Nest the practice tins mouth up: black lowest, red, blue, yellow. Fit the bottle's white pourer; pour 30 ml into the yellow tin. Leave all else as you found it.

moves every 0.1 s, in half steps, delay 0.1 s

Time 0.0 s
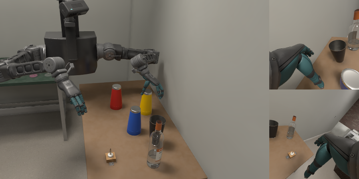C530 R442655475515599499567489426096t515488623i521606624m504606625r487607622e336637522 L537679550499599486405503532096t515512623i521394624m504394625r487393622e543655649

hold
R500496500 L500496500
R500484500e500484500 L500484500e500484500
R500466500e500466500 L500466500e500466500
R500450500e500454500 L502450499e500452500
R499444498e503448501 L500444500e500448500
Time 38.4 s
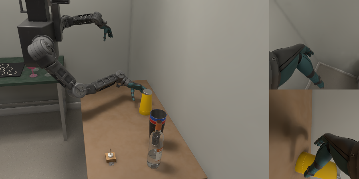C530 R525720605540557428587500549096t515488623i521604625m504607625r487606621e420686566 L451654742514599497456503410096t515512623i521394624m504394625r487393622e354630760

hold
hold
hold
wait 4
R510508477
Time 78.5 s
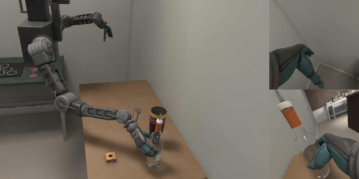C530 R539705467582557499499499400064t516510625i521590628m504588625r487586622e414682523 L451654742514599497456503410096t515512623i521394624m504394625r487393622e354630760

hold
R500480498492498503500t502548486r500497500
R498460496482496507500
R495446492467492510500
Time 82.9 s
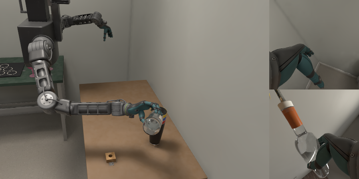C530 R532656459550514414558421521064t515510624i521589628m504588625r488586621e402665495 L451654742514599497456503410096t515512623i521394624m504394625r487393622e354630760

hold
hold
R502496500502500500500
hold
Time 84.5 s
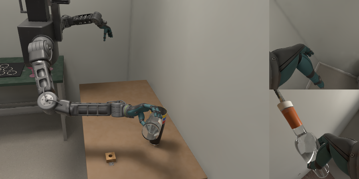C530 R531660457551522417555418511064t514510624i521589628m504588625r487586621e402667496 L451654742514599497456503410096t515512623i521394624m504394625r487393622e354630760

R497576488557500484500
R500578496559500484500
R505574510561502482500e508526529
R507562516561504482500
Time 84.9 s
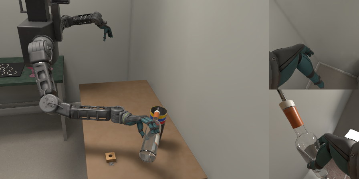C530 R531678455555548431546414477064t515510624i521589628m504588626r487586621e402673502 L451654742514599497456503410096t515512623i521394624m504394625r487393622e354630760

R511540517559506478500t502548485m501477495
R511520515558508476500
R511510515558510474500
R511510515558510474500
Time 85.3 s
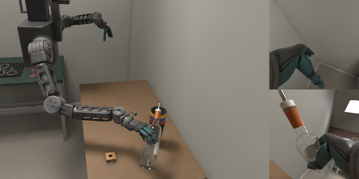C530 R533689459561564454532426440064t515510624i520589628m504588626r487586621e405678509 L451654742514599497456503410096t515512623i521394624m504394625r487393622e354630760

R513514515558506476500
R515518513559500478500e511504511
R515520509555494480500e504496498
R512518505551490482500t504548486i500483500r501498501
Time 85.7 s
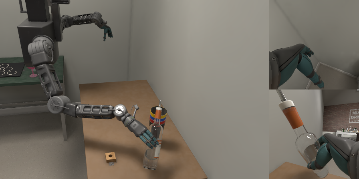C530 R536693463572567480518454413064t514510624i521589628m504588626r487586621e408680514 L451654742514599497456503410096t515512623i521394624m504394625r487393622e354630760

R510518503545488487500
R510518501541488489500r501495500
R508518501534492494500
R506516500528496496500t505548486r500494500
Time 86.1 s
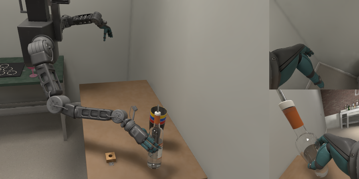C530 R538698465579561508522484404064t513510624i521590628m504588626r488587622e408678512 L451654742514599497456503410096t515512623i521394624m504394625r487393622e354630760

R504516502522498496500r500496500
R502514500516498497500
R500518498508498499500
R500518496
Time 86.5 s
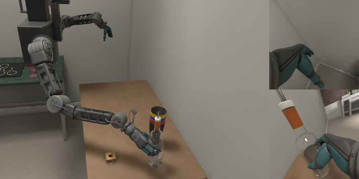C530 R539702466580557520524500403064t513510624i521590628m504588626r487586622e409677510 L451654742514599497456503410096t515512623i521394624m504394625r487393622e354630760

R500512498t506548486i499482500
hold
hold
hold
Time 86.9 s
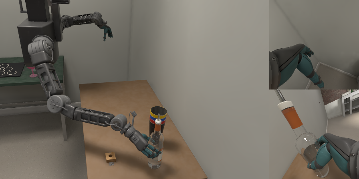C530 R539704466580557521525501403064t514510624i521590628m504588626r487586622e409677510 L451654742514599497456503410096t515512623i521394624m504394625r487393622e354630760

hold
hold
hold
Rr500498500
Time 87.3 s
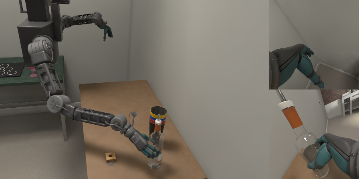C530 R539704466580557521525500403064t515510625i520590628m504588626r487586622e409677510 L451654742514599497456503410096t515512623i521394624m504394625r487393622e354630760

hold
hold
hold
hold
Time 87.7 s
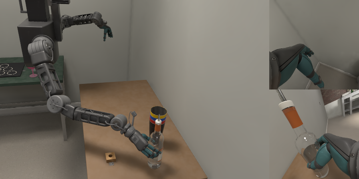C530 R539704466580557521525501403064t516510625i520590628m504588626r487586622e409677510 L451654742514599497456503410096t515512623i521394624m504394625r487393622e354630760

hold
hold
hold
hold
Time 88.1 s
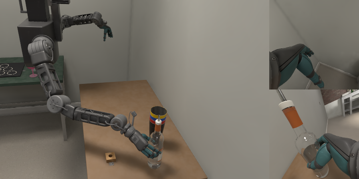C530 R539704466580557521525501403064t516510625i520590628m504588626r487586622e409677510 L451654742514599497456503410096t515512623i521394624m504394625r487393622e354630760

hold
hold
hold
hold
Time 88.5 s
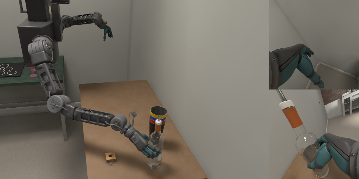C530 R539704466580557521525501403064t516510625i520590628m504588626r487586622e409677510 L451654742514599497456503410096t515512623i521394624m504394625r487393622e354630760

hold
hold
hold
hold
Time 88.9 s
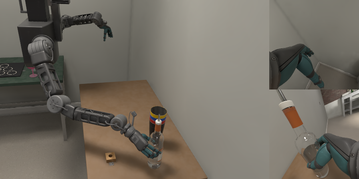C530 R539704466580557521525501403064t516510625i520590628m504588626r487586622e409677510 L451654742514599497456503410096t515512623i521394624m504394625r487393622e354630760

hold
hold
hold
hold
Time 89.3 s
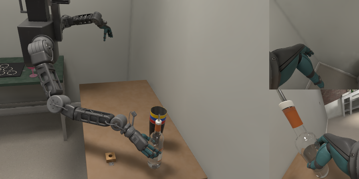C530 R539704466580557521525501403064t516510625i520590628m504588626r487586622e409677510 L451654742514599497456503410096t515512623i521394624m504394625r487393622e354630760

hold
Rt502548485i500482500m500477495
hold
hold
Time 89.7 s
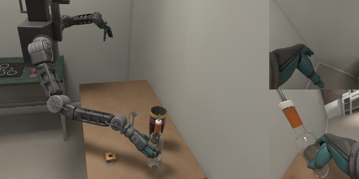C530 R539704466580557521525501403064t516510625i521590628m504588626r487586622e409677510 L451654742514599497456503410096t515512623i521394624m504394625r487393622e354630760

hold
R500498500
hold
hold
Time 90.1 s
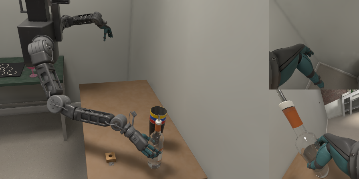C530 R539704466580557521525501403064t515510625i521590627m504588625r487586622e409677510 L451654742514599497456503410096t515512623i521394624m504394625r487393622e354630760

Rm501476495r501497501
hold
R500500498t501525496i500491500m500488498r500498500
Rt500501500i499500500m499500500r500500499
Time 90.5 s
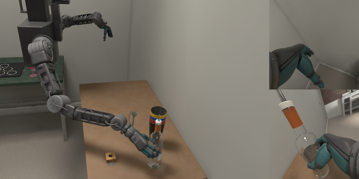C530 R539704466580557521525501403064t515510625i521590627m504588626r488586622e409677510 L451654742514599497456503410096t515512623i521394624m504394625r487393622e354630760

Rt500498500i500502500m500502500r500502499
Rt500496499i500503500m500504500r500504500
Rt500487499i500508499m500510500r500511500
Rt500473496i500510498m500516500r500518500
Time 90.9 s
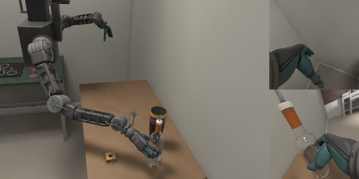C530 R539704466580557521525501403070t515507624i521592627m503591626r487588621e409677510 L451654742514599497456503410096t515512623i521394624m504394625r487393622e354630760

Rt500479497i500509498r500515500
Rt500492498i501505498
Rt500503501i500503499
Ri500502499
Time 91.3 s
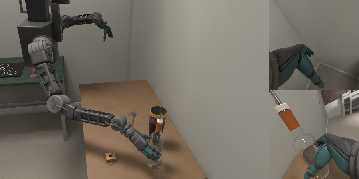C530 R539704466580557521525501403096t515484621i521603625m503606626r487606622e409677510 L451654742514599497456503410096t515512623i521394624m504394625r487393622e354630760

Ri500502500
hold
hold
hold
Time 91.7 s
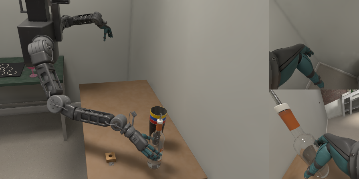C530 R539704466580557521525501403096t515487623i521606624m503607626r487607622e409677510 L451654742514599497456503410096t515512623i521394624m504394625r487393622e354630760

hold
hold
R486494497
R463484491
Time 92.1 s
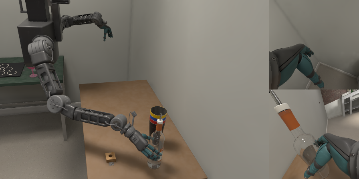C530 R539704466580557521525501403096t515487623i521604625m503607626r487607622e409677510 L451654742514599497456503410096t515512623i521394624m504394625r487393622e354630760

R436472481
R416464476
R408460475
R408458475e405490461
